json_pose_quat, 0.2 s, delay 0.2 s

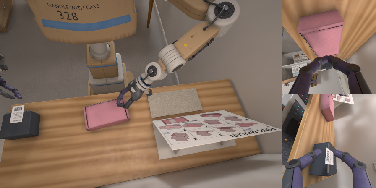R 291 -396 100, 68 68 -27, 37 0 93, 27, tips 0 -26 145, 0 18 145. L 406 83 140, 20 -66 -73, 98 6 20, 0, tips 0 4 145, 0 -5 146. Base. Camera 618 104 754, -37 13 -92, 16 98 7
{"right": {"position": [0.291, -0.396, 0.100], "rotation": [0.155, 0.398, 0.691, 0.583], "gripper": 0.027, "thumb": [0.000, -0.026, 0.145], "index": [0.000, 0.018, 0.145]}, "left": {"position": [0.406, 0.083, 0.140], "rotation": [0.325, 0.662, 0.653, -0.172], "gripper": 0.000, "thumb": [0.000, 0.004, 0.145], "index": [0.000, -0.005, 0.146]}, "base": [0.000, 0.000, 0.000]}

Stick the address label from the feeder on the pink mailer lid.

{"right": {"position": [0.307, -0.397, 0.082], "rotation": [0.155, 0.400, 0.690, 0.583], "gripper": 0.030, "thumb": [0.000, -0.024, 0.146], "index": [0.000, 0.023, 0.147]}, "left": {"thumb": [0.000, -0.025, 0.125], "index": [0.000, 0.037, 0.112]}}
